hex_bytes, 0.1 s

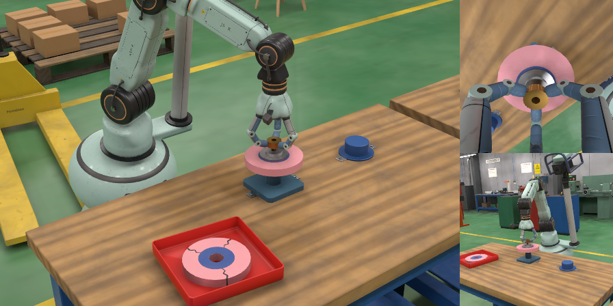R 93 812 1525, 0 100 0, -72 0 69, 31, tips 0 -24 132, 20 11 132, -20 11 131. Base. Camera 1786, -1 48 88, 100 2 0

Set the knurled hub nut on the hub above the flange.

7FF7FF818800800800E27800800800800800800800800800800800800
